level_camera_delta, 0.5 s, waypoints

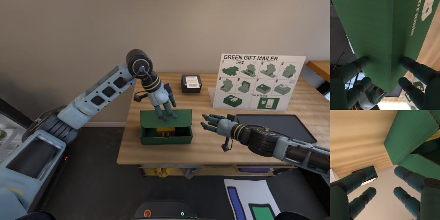R 193 466 332, -47 50 73, -87 -39 -30, 28, tips 18 -22 131, 19 22 131, -19 22 131, -19 -22 131. L 20 388 317, 42 91 -4, 1 4 100, 44, tips 18 30 131, 19 -30 131, -19 -30 131, -19 30 131. Base. Head 0 50. Camera 1381, 0 77 64, 100 0 0

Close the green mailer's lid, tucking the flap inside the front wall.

R479508490439482511500t500500500m500501499r500500500 L500500500500500500499t500500500i500500501m500500500r500499500 B500500500 E500500
